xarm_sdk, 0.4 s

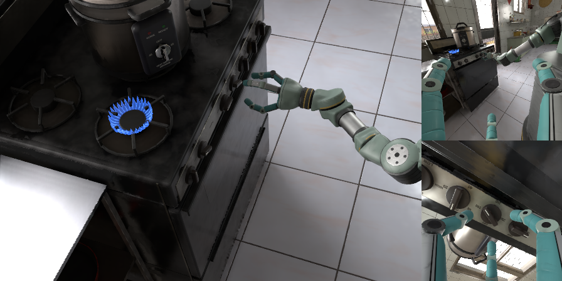R 510 -793 832, 71 -71 0, 71 71 0, 71, tips 0 -44 146, 38 22 147, -38 22 146. L 465 125 1022, -9 -99 -7, -92 6 38, 142, tips 0 82 147, 71 -41 147, -71 -41 147. Camera 920 136 1948, -16 -58 -80, -91 41 -11
right.set_servo_cartesian([509.5, -792.6, 832.3, 155.7, 89.9, 110.8])
right.set_gripper_position(427)
right.move_thumb(0.0, -43.6, 146.5)
right.move_index(37.8, 21.8, 146.7)
right.move_middle(-37.8, 21.9, 146.2)
left.set_servo_cartesian([465.4, 125.5, 1021.6, 100.4, -67.0, -14.8])
left.set_gripper_position(850)
left.move_thumb(0.0, 82.0, 146.6)
left.move_index(71.1, -41.0, 146.5)
left.move_middle(-71.1, -41.1, 146.5)

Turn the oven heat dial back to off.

right.set_servo_cartesian([511.2, -794.4, 832.6, 198.9, 89.8, 154.1])
right.set_gripper_position(395)
right.move_thumb(0.0, -38.6, 146.5)
right.move_index(33.8, 18.9, 146.7)
right.move_middle(-33.8, 19.9, 146.2)
left.set_servo_cartesian([465.2, 125.4, 1022.0, 100.4, -67.1, -14.8])
